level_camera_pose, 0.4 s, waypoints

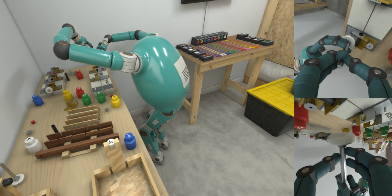R -458 418 1222, -38 39 -84, 91 0 -41, 5, tips 0 -12 145, 12 11 146, -12 11 146. L -471 360 1186, 22 82 53, -74 50 -46, 0, tips 0 8 145, 12 0 144, -12 -11 148. Base. Camera 1443, -4 57 82, 100 7 0
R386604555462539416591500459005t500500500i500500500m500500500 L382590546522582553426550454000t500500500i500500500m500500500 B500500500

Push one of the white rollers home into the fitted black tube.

R386604555462539416591500459000t500517492i500488495m500488495 L382590546522582553426550454007t500507500i500492501m500493499
